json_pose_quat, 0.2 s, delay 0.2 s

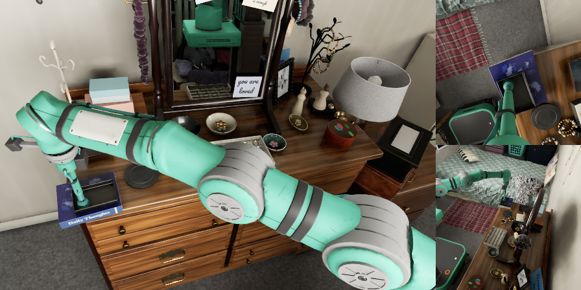R 640 -531 34, 1 -4 -100, -12 -99 4, 0. Camera 505 -9 739, -28 -65 -71, -95 31 9
{"arm": {"position": [0.640, -0.531, 0.034], "rotation": [0.018, 0.998, -0.061, 0.004], "gripper": 0.000}}

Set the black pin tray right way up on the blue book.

{"arm": {"position": [0.643, -0.532, 0.028], "gripper": 0.040}}
